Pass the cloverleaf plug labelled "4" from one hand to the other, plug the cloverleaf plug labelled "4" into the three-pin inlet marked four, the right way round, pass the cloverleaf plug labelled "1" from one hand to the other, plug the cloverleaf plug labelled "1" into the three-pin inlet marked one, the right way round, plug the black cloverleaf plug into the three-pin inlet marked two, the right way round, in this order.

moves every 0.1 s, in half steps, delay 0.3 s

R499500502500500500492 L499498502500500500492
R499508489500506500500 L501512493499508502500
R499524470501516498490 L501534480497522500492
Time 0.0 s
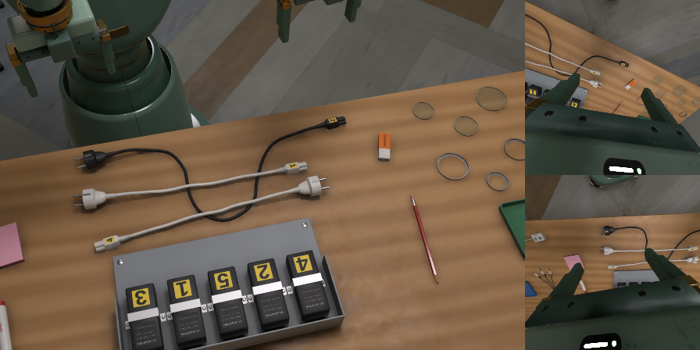C558 R432684405500600500591500541110e359633406 L527680430500600501591500541110e547644497

R499538455504526498500 L502550470496532502500
R497546448505532497492 L500554466496536502492
R497548448505534497500 L500554469496536502500
R499548449504534498492 L501552472494536500492
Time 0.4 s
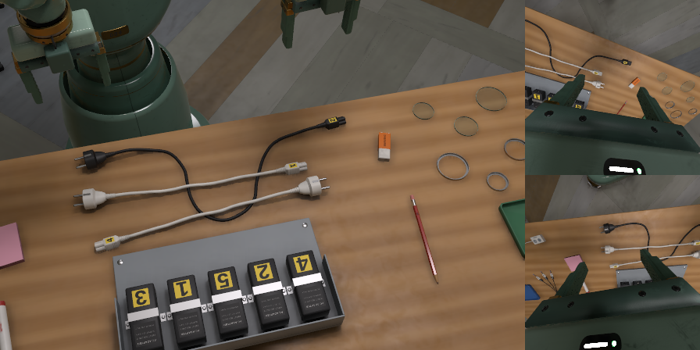C558 R432687401501600501594499533094e359635405 L528685428500600499595501531094e547647496

R500546450504534498500 L499550473493536502500
R501544453504534498492 L499550473495536503492
R499544455504534498500 L498548475495536503500
R500544457503534497492 L500546476494536500492
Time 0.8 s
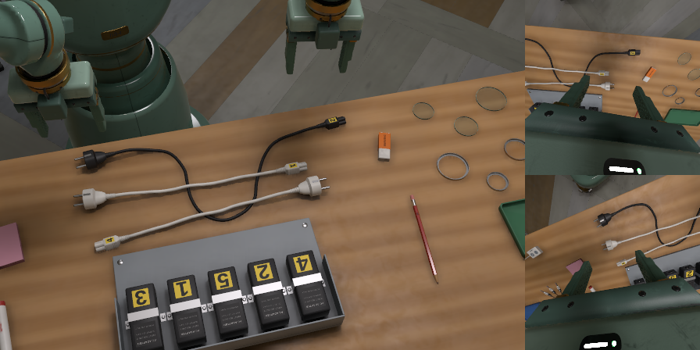C558 R432696391503600505599497512078e359642402 L528695421498600497600503508078e547657491

R501542462503536497500 L498544477494536500500
R502540464505534497492 L497542479493536502493
R503538466505534497500 L499542480495536503500
R503538469504534498492 L499540483496536502492
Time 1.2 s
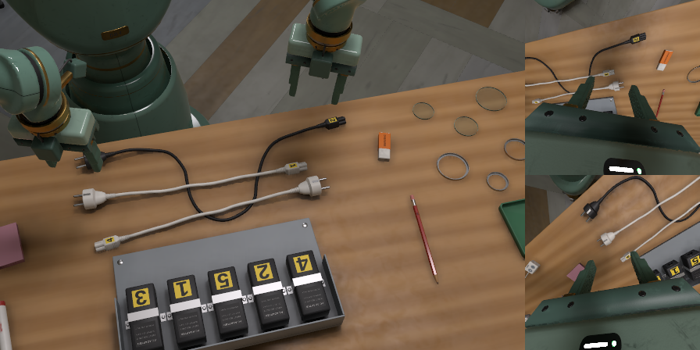C558 R432707380506600507598495483062e360649400 L528707415494600495597505477062e546666488

R503536471503534497500 L496538483494536500500
R502536473503534497492 L497536485493536502492
R502534476504534498500 L496536486495536503500
R505534478504534498500 L496534486496536502500
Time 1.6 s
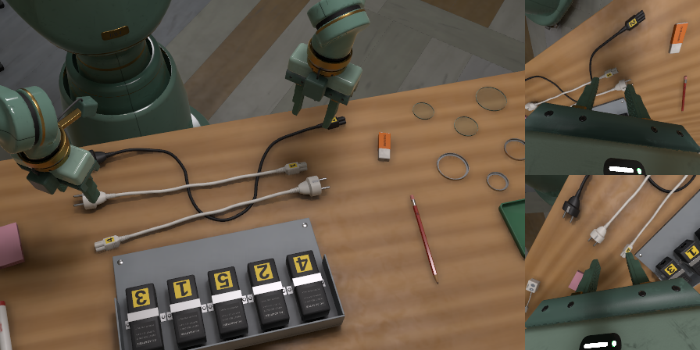C558 R433716373510599510591495458046e362656399 L527716411490599494587505452047e544674485

R504532480505534497500 L498532487494536500500
R504530483504534495500 L495530490494536500500
R505528485503534497500 L495530493496536502500
R503528490504536498500 L495530493495536503500
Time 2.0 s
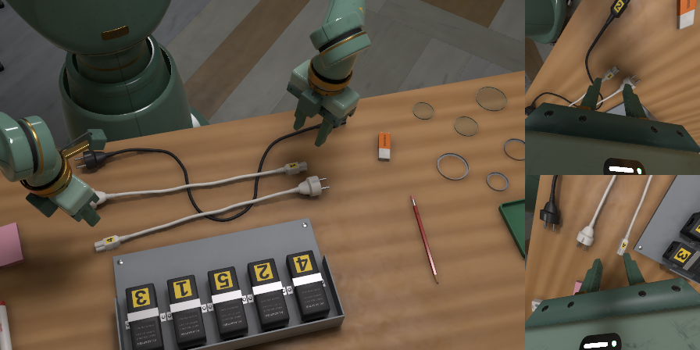C558 R434724368514598510577496437038e363662398 L526724408487599493571505430039e542680483

R505528491504536498500 L495526493493536502500
R505528494504534498500 L495524496494536500500
R507524495505534497500 L494524498496536502500
R507524498505534497500 L494524498496534502500
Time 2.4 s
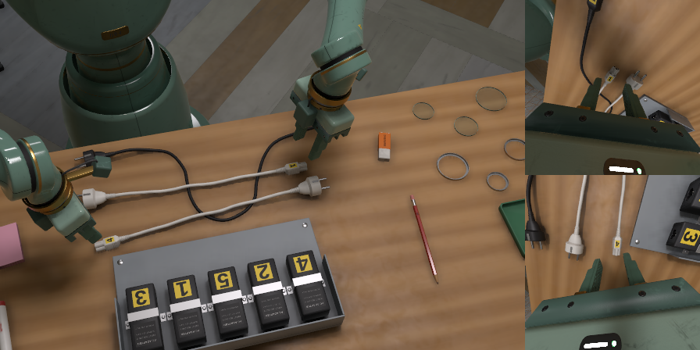C558 R435730365518598510558498418038e364667398 L526730406483598494550503413039e539686481

R504518501503524497500 L496516499496526502500
R502506501501510498500 L497506500497512500500
hold
R499498502500500500500
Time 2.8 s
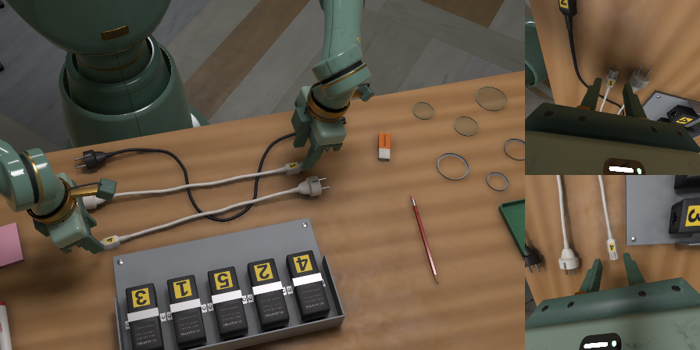C558 R436736364522597509536500407038e364671398 L524736405480598495526501403039e537689480

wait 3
L500496503
hold
hold
R500498503 L497502500
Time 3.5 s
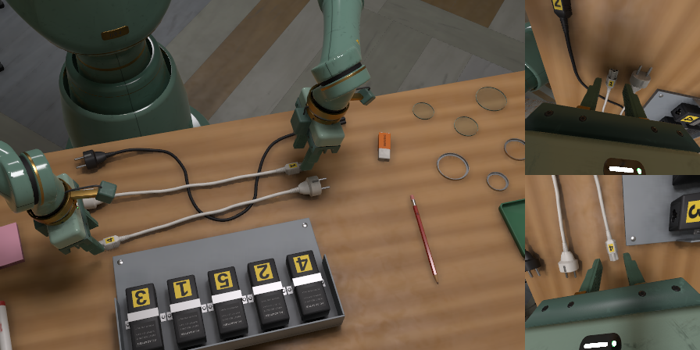C558 R436736363523597509534500406038e364672398 L524736405480598495523500403039e537690480

L490514499e491516498
R499498502 L484526497500500500495
L484532497
L489532498500498500496
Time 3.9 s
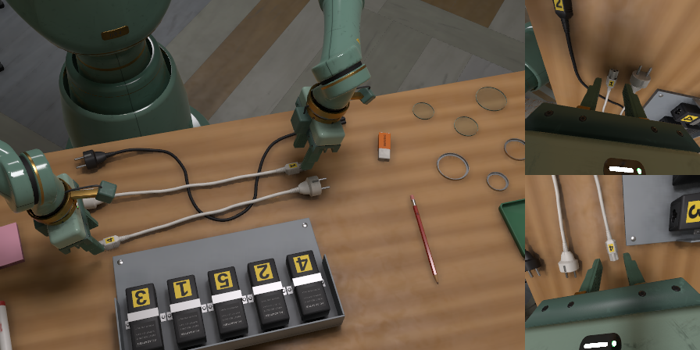C558 R436736364523597509534500406038e364672398 L524736405480598495523500403039e537690480

L493528499
L494520500
L497512500
hold
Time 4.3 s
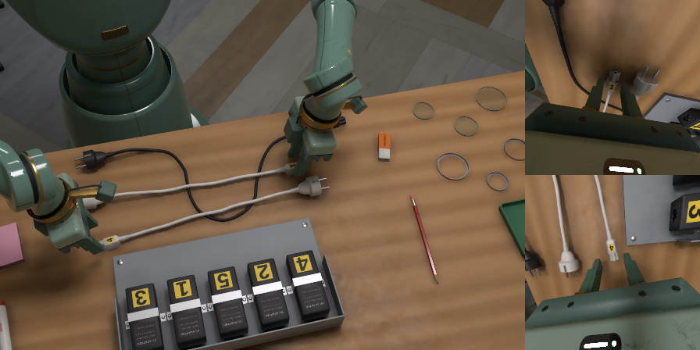C558 R436736364523597509534500406038e363672398 L521742405480598495524500403030e535695479

hold
L499498502500500500470
hold
hold
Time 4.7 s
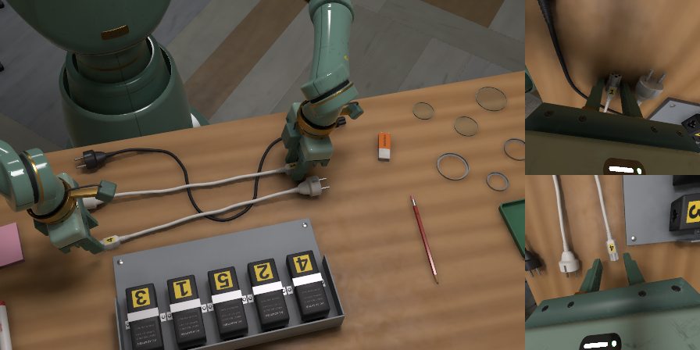C558 R436736364523597508534500406038e363672398 L521745404480598495524500403030e534696479

hold
L499498502
L490488512500498500500
L478480523500496500500
L475492526500496500500
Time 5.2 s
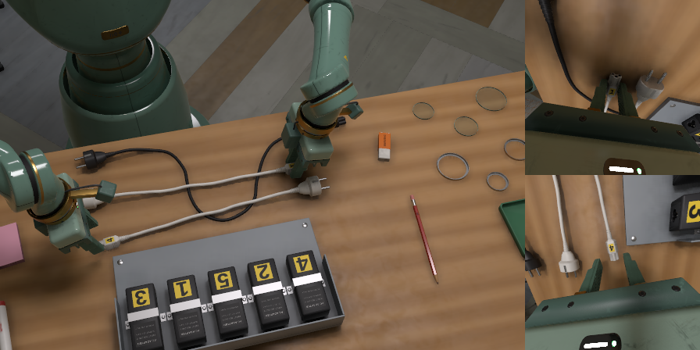C558 R436736364523597509534500406038e363672398 L521745404480598495524500403021e534696479

L479512521500496500510
L488514511
hold
hold
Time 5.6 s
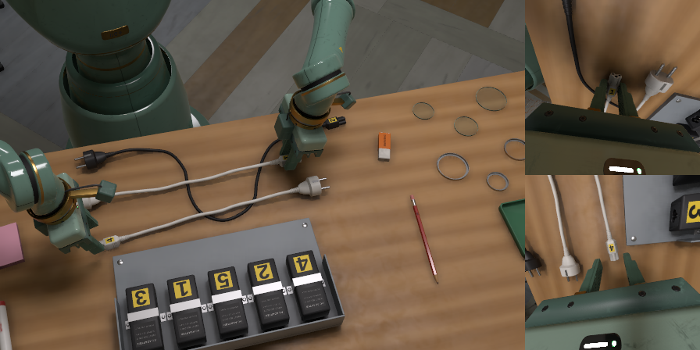C558 R436736364523597509534500406038e363672398 L517743408480598494526500404021e536696483

L502496501500500500508
L506478500
L514458496500500503509
L527444487
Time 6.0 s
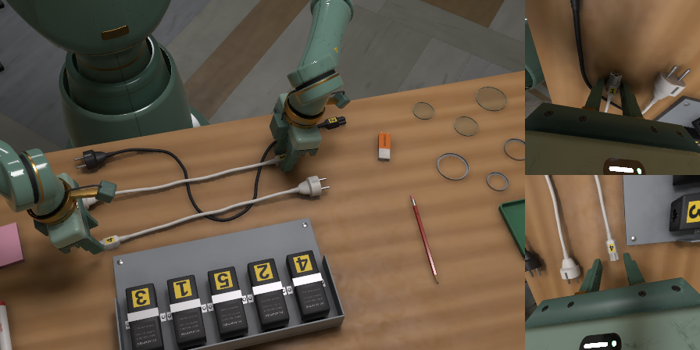C558 R436736364523597509534500406038e363672398 L516745409480598494527500404031e537697484

L538442477499500502508
L544450467499500502500
L548458459499498504505
L545470457
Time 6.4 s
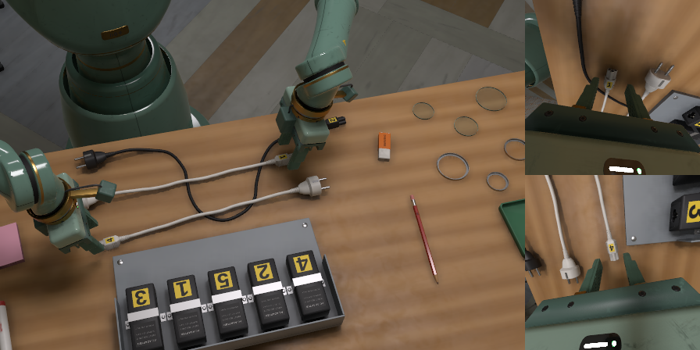C558 R436736364523597508534500406038e363672398 L519738408479598494527500404048e538693483

L541484459499500502500
L530502465499500502500
L518516473497498503500
L510514485497498500500
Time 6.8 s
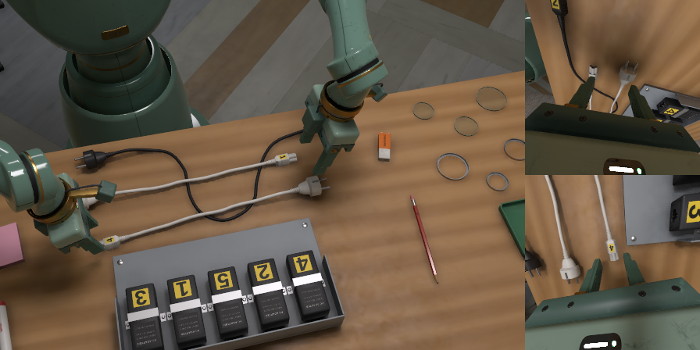C558 R436736364523597508534500406038e363672398 L529729400476597494528501404061e534686474

hold
hold
L499500502
R500502500500500500497 L497504500500500500497
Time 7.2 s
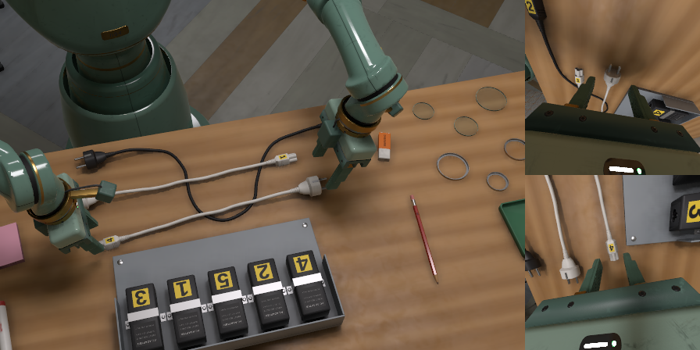C558 R436736364523597509534500406038e363672398 L534731394474596493529501404061e528682467

R499518502 L492522501
R499534502500500500495 L486542501500500500497
R502538501 L486550501
R506530502 L489544501
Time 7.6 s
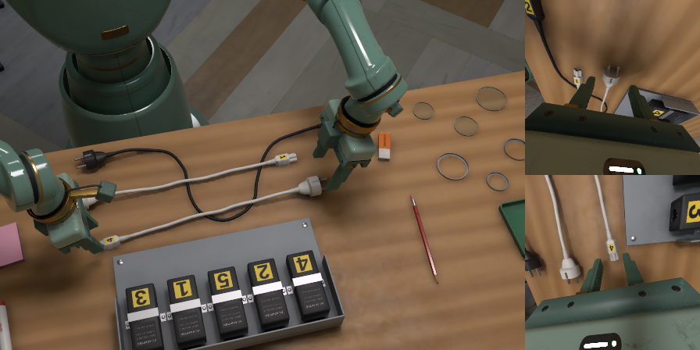C558 R436736364523597509534500406035e364672398 L533731394475597493529500404059e528683468

R505516504 L493526502
hold
R499500502
R499500502500500500470 L499498502500500500460
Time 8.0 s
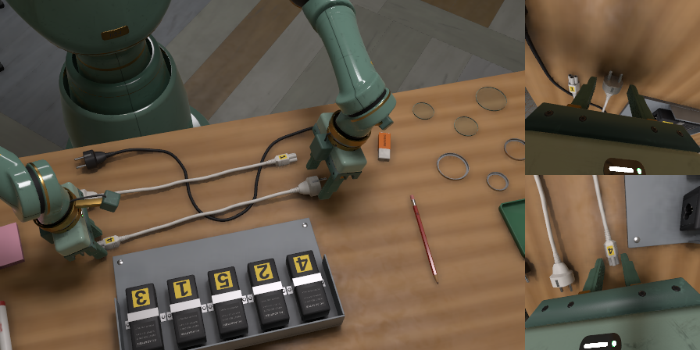C558 R437743364523597509534501406030e365676399 L531741394475597493528500404056e527688468

L499500502500500500460
L500500500500500500462
hold
R502496501 L502494501
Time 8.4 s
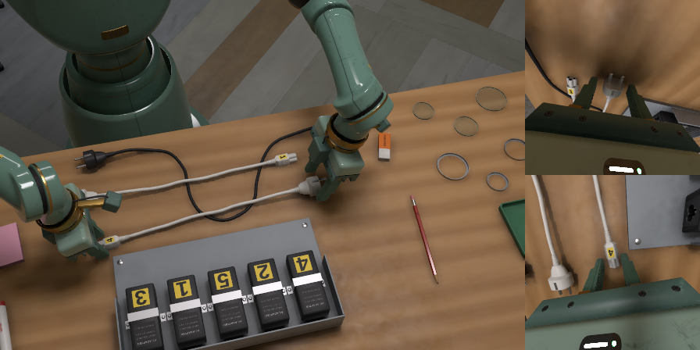C558 R437744364523597508534500406025e365676399 L530742394475597493528500404038e527688468

R509476505 L505474510
R521452513498498499500 L513452519498498499500
R540440524498496499500 L528442538500496500500
R554446533500494500500 L542446552502494501500
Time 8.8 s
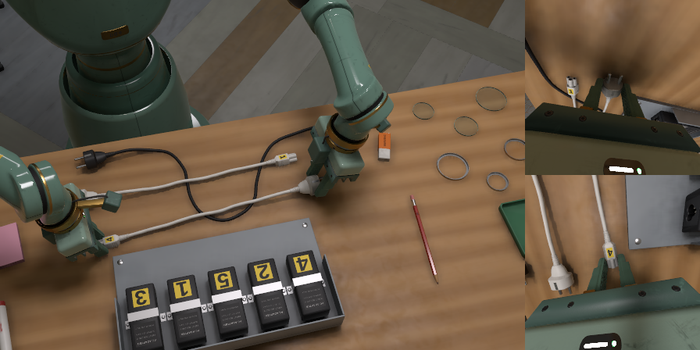C558 R437744364523597509534500406020e365676399 L530742394475597493528500404034e527688468

R567458539500492500500 L555458565502492501500
R573470544500490500500 L559472572500490503500
R577482548500490500500 L563482578500490503500
R577490548500490500500 L563492578502492501500
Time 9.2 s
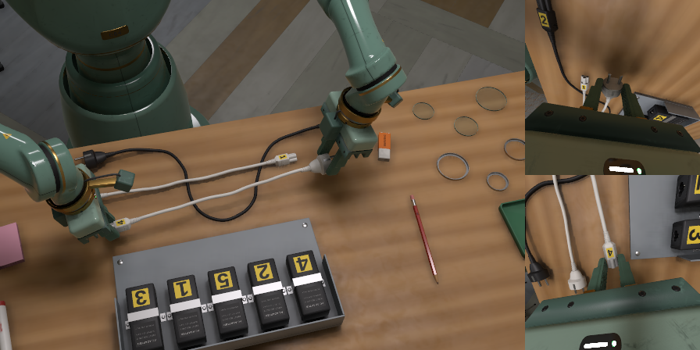C558 R444733368523597509536500407020e369671398 L536731401476597492531500405034e535686476

R579496547500490500500 L563502578502492501500
R579496547497492500500 L564510576500492500500
R576496547495492503500 L561520573499490502500
R569496543495492506500 L555530568500492500500
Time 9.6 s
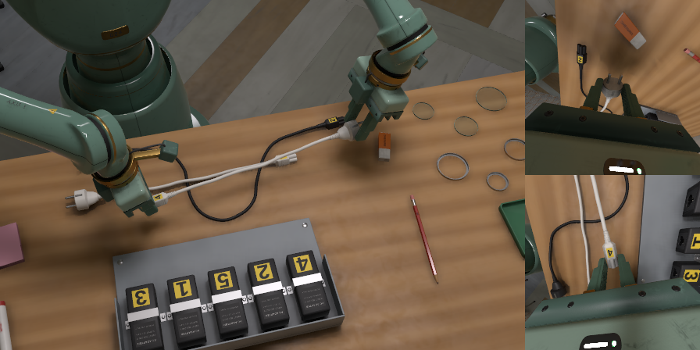C558 R460729378521597511543500410020e382669400 L550727416476597490538500407034e545686491

R557496535495494509500 L545538555500494500500
R543496527494494510500 L536544541500494500500
R528496516492496509500 L522544527
R516496509493498508500 L511540515500498500514
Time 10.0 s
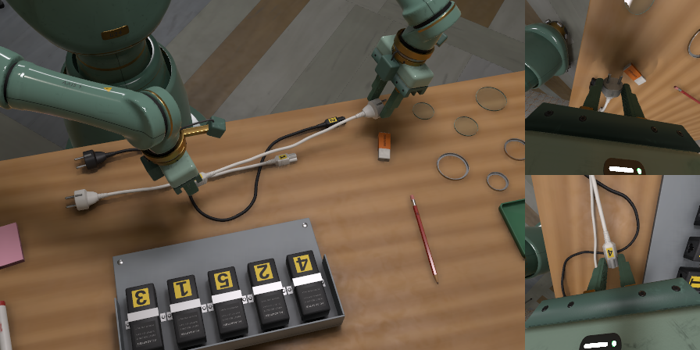C558 R477729387518598510549500413020e398668405 L563731432477597488544500410034e550687505

R506498505496500505500 L503524505
L500508503
hold
L499494502
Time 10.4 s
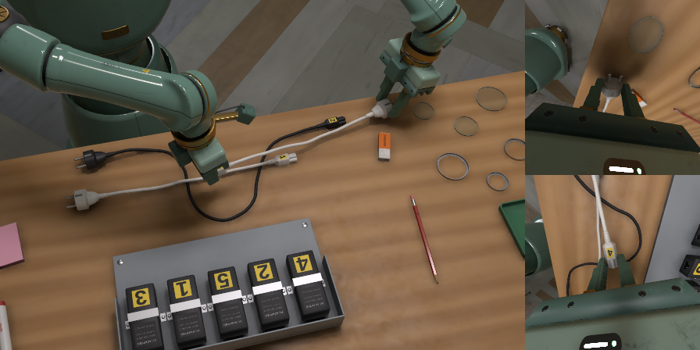C558 R483728391510599506551500414020e409666411 L568741438477597488546500411043e550691510

L497470500499500502500
L493444496498500506497
L471428485494498510500
L444428473491498516500
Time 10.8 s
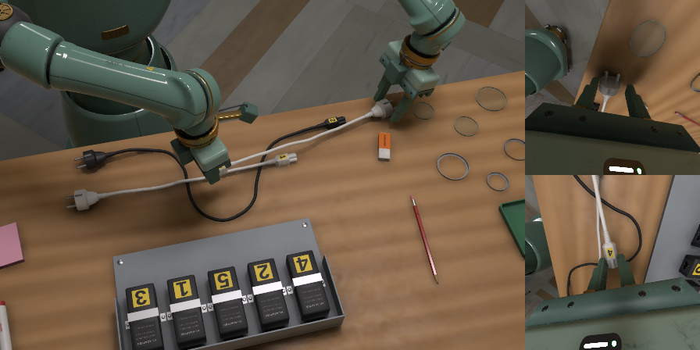C558 R484728392509599505551500414020e410666411 L568742438477597488546500411048e550691510

R500498500 L423438460492498519500
L410450452492498519497
L402464448490500518500
L398472447491500516500
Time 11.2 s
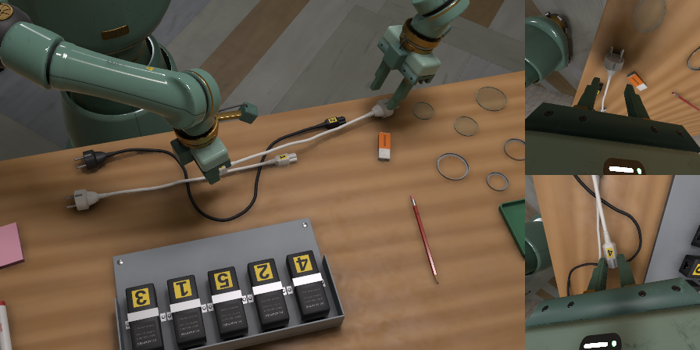C558 R484729392509599505551500414020e410666411 L562728435470594484547499412045e552687510

L398482447491498516500
L397486445491498516497
L398492447491498516500
L398496447491498513500
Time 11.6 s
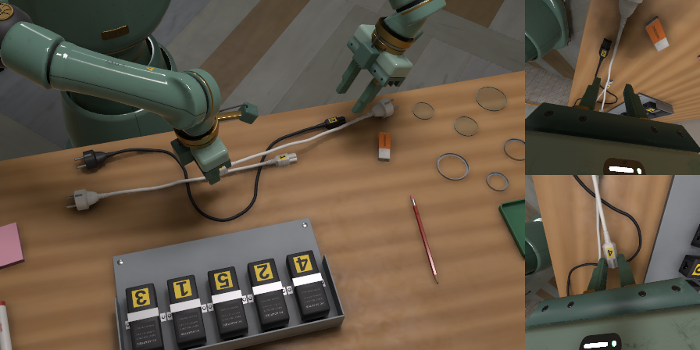C558 R484728392509599505551500414020e410666411 L542720424459589478548500412042e550687506

L400500448491498513500
L404504449490500515500
L416508454490500515500
L425512459491498513500
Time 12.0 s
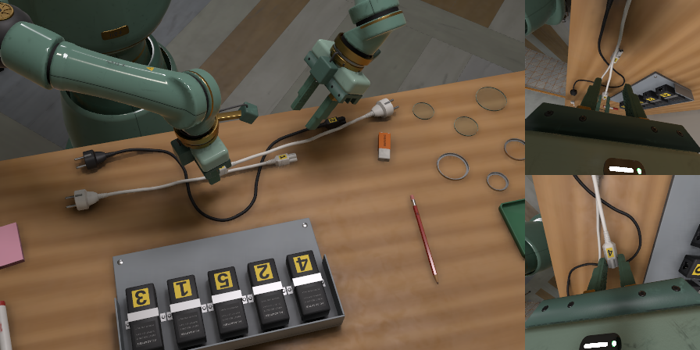C558 R484728392509599505551500414020e410666411 L521718413451582472550500413039e547691498

L439514466493498515500
L451514474493498515500
L473510485
hold
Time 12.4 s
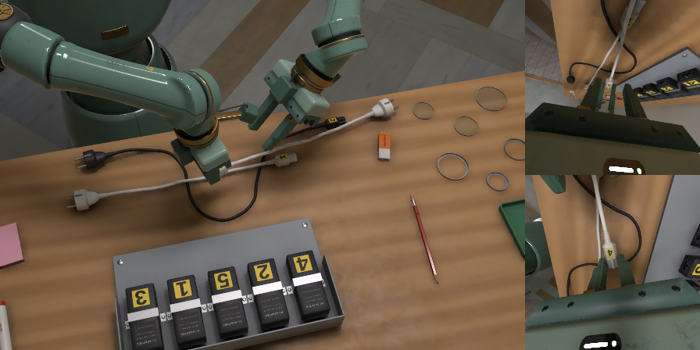C558 R484728392509599505551500414020e410666411 L502720402443575467550500414039e541698490

hold
hold
hold
L497500500499500502497
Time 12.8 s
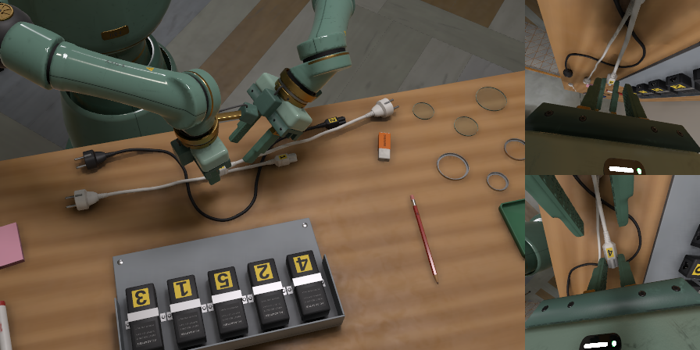C558 R484728392510599505551500414020e410666411 L496722399438570464551501414039e537701488

L487512491502500501500
L475524483506502502497
L469528481507502504500
L472526484506502502500
R499498502 L475522489504500501500
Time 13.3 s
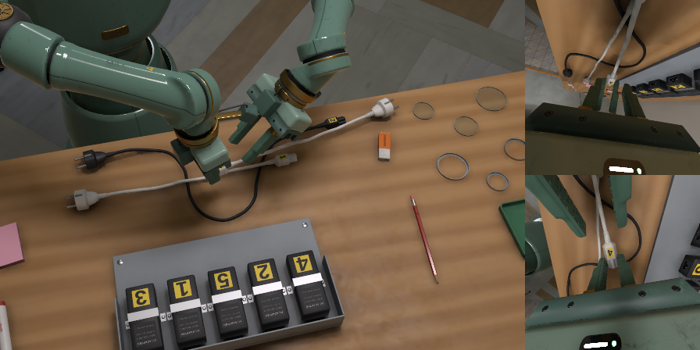C558 R484728392509599505551500414020e410666411 L495723398438569464551501414036e537702488

L478516492503500500500
L487508494
hold
L500498500500500500500
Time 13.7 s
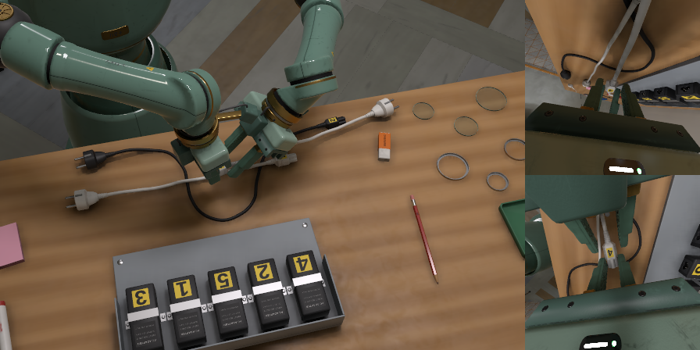C558 R484728392509599505551500414020e410666411 L489729395436570468550506413033e532704483

L499498502500500500467
hold
hold
hold
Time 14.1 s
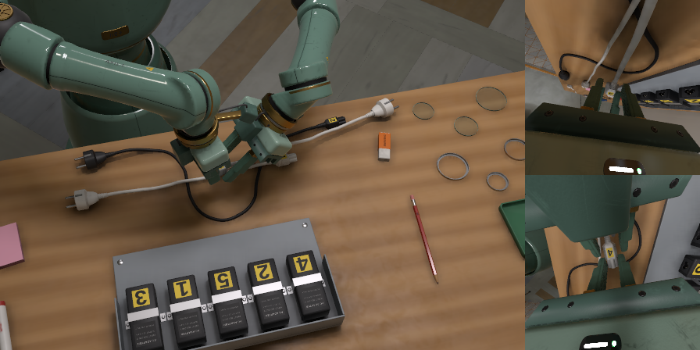C558 R484728392510599505551500414020e410666411 L487730394436570469549507413033e531704482

R499498502502500501518
hold
hold
hold
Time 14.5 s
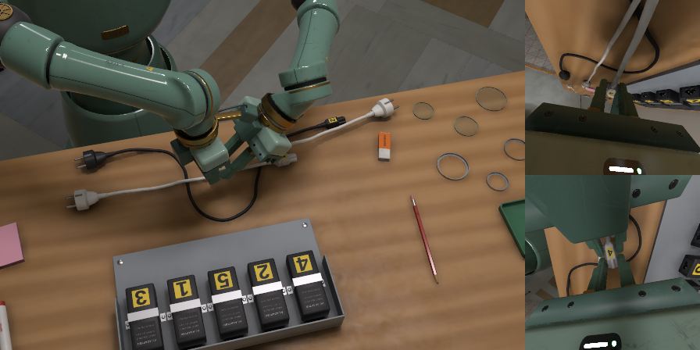C558 R484728391509599505551500414020e410666411 L487730394436570469549507413021e531704482

R496498499
R478486489
R456472475 L503498497
R438460465 L513492479500496500500
R432454463 L525484461500492500500
